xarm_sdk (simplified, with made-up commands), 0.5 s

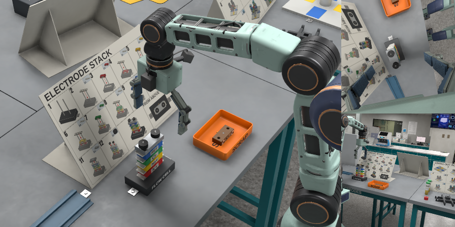R 456 39 222, 0 0 -100, -100 8 0, 138. Base. Camera -180 880 1182, 43 -61 -67, -81 -59 1
arm.set_servo_cartesian([456.4, 39.3, 221.7, -179.9, 0.0, -94.5])
arm.set_gripper_position(850)
base.move(0.0, 0.0, 0.0)

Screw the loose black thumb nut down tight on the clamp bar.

arm.set_servo_cartesian([439.6, 48.0, 238.1, -179.8, -0.1, -42.4])
base.move(0.0, 0.1, 0.0)
